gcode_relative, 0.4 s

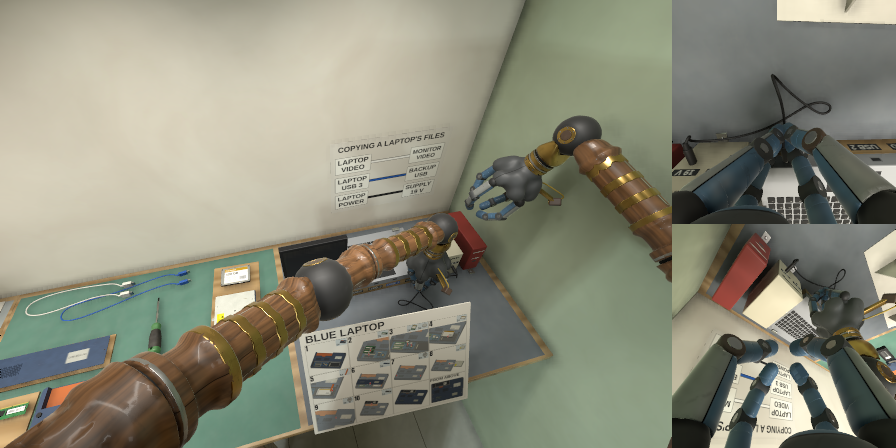R 755 -406 340, 21 36 -91, -29 91 30, 30, tips 0 -24 179, 24 0 178, 0 25 179, -25 0 178. L 668 -282 57, 1 0 -100, -85 53 -1, 2, tips 0 8 181, 6 -3 182, 1 -13 179, -10 0 183. Base. Camera 115 -6 952, 68 0 -73, 0 -100 0

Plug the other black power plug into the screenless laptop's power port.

T1 G91 G1 X0.0 Y0.0 Z0.0 A0.0 B0.0 C0.0 S29.5
T2 G91 G1 X4.4 Y0.9 Z-0.3 A0.0 B0.0 C0.0 S0.0
